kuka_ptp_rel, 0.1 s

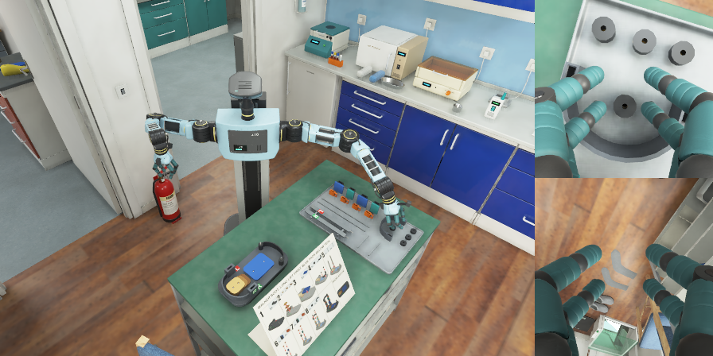R joints 98 115 -73 138 -74 108 130, 252 -399 175, 0 0 -100, 26 97 0, 37, tips 19 -26 131, 19 27 131, -19 27 131, -19 -27 131. L joints 90 79 -99 63 -110 62 -37, 485 707 58, 23 44 -87, 88 -47 0, 33, tips 18 25 131, 19 -25 131, -19 -25 131, -19 25 131. Torso joints 689. Base. Camera 1554 98 1314, -74 0 -67, 0 100 -1

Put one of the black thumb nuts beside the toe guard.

R: GRIP(37.4)
L: PTP_REL {A1 0.00, A2 -0.05, A3 0.00, A4 0.06, A5 -0.04, A6 0.04, A7 0.11}
